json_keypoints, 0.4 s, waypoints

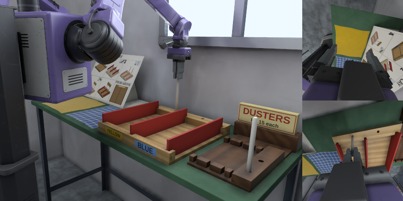R 495 -345 189, 0 1 -100, -38 -93 0, 11. L 540 334 251, 0 0 -100, 92 -40 0, 94. Base. Camera -526 -658 349, 89 38 -25, 40 -92 2
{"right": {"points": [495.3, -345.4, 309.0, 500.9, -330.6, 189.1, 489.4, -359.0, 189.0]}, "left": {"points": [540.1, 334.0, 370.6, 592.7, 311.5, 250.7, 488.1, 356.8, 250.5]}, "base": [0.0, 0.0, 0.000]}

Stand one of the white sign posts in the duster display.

{"right": {"points": [494.7, -344.8, 297.1, 498.5, -334.8, 177.2, 490.9, -353.6, 177.1]}}
